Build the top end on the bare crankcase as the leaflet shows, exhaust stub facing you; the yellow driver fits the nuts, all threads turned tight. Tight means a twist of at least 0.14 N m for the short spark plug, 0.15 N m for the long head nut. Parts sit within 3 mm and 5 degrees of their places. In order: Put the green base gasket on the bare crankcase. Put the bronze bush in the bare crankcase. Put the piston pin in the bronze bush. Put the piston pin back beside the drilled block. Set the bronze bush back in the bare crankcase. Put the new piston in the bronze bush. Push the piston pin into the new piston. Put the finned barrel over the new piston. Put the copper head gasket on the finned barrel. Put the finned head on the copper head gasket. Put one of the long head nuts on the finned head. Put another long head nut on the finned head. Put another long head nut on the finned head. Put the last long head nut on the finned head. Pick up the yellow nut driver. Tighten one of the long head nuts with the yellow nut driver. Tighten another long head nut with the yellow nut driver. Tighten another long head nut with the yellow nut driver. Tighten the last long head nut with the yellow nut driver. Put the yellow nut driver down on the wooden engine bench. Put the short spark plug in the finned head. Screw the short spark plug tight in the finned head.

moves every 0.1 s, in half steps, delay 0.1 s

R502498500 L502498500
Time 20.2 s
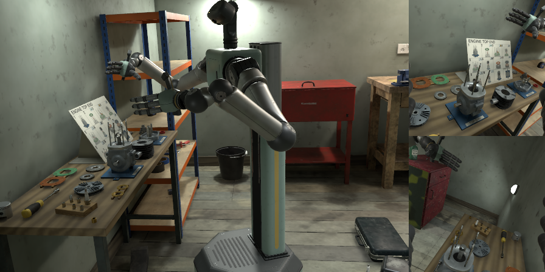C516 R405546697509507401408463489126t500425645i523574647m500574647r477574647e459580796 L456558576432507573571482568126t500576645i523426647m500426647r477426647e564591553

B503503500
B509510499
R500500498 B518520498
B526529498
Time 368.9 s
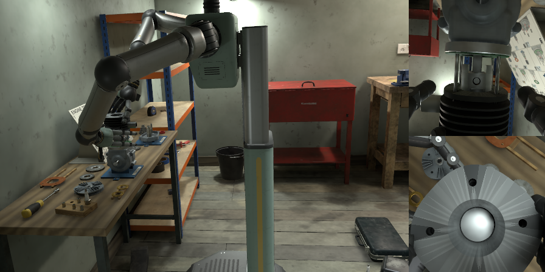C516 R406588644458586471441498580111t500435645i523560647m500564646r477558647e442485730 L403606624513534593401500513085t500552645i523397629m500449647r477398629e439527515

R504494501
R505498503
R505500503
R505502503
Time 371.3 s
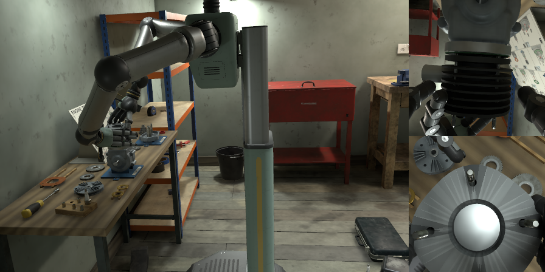C516 R406601644457586472441497581111t500436645i523560647m500564646r477558647e439495728 L403606624513534593401500513085t500552645i523397629m500449647r477398629e439527515

R505496503e498504498
R505496503e498504498
Re498504498
hold
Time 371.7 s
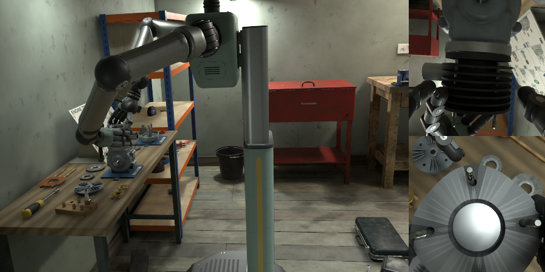C516 R406601644457586471441497581111t500436645i523560647m500564646r477558647e439495728 L403606624513534593401500513085t500552645i523397629m500449647r477398629e439527515

hold
R503490503
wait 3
R505490503
hold
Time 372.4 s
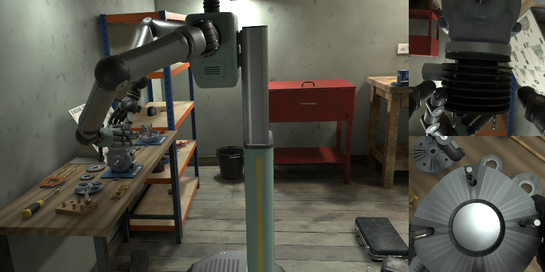C516 R406601644458586471441497580111t500436645i523560647m500564646r477558647e439495728 L403606624513534593401500513085t500552645i523397629m500449647r477398629e439527515

hold
hold
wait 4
Rt500526502i500486501m500486502r500487501 L503494478491490504500
R504498501t500510502i500495501m500495501r500495501 L503488451479480510500
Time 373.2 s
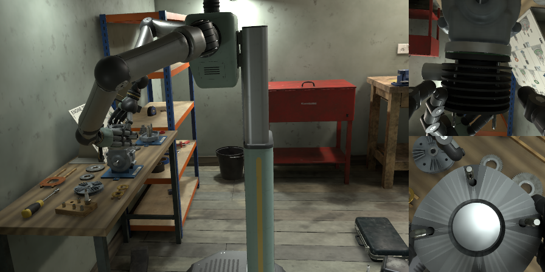C516 R406601644458586471441498580111t500436645i523560647m500564646r477558647e439495728 L403606623512535593401500513085t500552645i523397629m500449647r477398629e441526513

Rt500499500i500501500m500501500r500501500 L505482421468472515500
R505494503500500500500 L507480403461464520500
R507486504m500501500r500501500 L503478394456460521500
R509476504t500500501i500501500 L504478398457460519500
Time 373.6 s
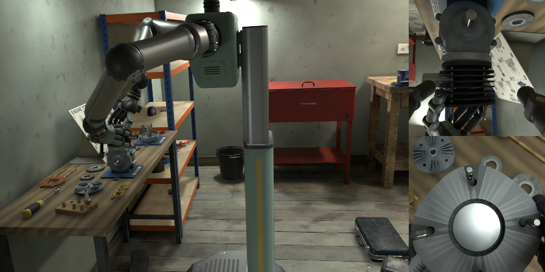C516 R406600644457586471441497580115t500433645i523562647m500566646r477560646e439494729 L403603605485557581401488490085t500552645i523397629m500449647r477398629e459515498

R514458509500502500500t500498500i500502500m500502500r500503500 L502482418465468517500
R518440512498508498500t500495500i500506500m500505500r500508500 L501488441475476513500
R512432509492528490500t500493499i500508500m500506501r500511500 L501492469486488507500
R505434505487550483500t500492500i500509500m500505501r500507501 L500496492496496501500
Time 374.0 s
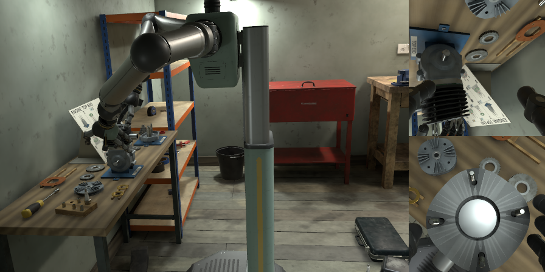C516 R408590646457586472445499583122t500430645i523567647m500570646r477565647e442486730 L403600588462570561407473474085t500552645i523397629m500449647r477398629e472513492

R502444511486562480500t500495500m500503501r500506500 L500498502
R500458520485566482500e505464485 L502498502
R498472536485566484500e509476498
R499482549485564484500r500501500e512488511
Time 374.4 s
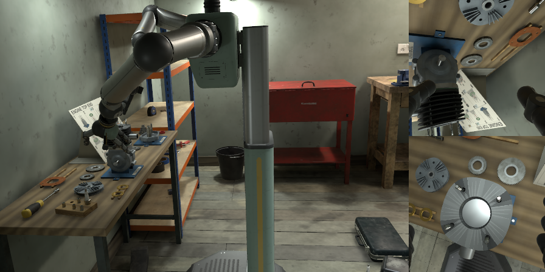C516 R408580649458589482488515598126t500424645i523574647m500575647r477573647e444478728 L403600588462571560407473473085t500552645i523397629m500449647r477398629e472513492

R500488555485566486500
R498490557486568491500
R496490556488568491500
R496490554487566493500
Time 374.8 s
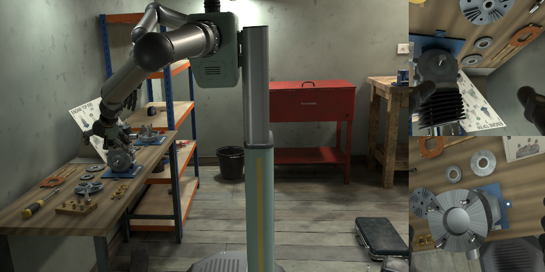C516 R407577661460591492539525589126t500424645i523574647m500574647r477574647e447478733 L403600588462571560407473473085t500552645i523397629m500449647r477398629e472513492

R498488555487566495500
R498488557487568495500e513494515
R498490557488568497500e511494513
R498492557488568497500e511498515
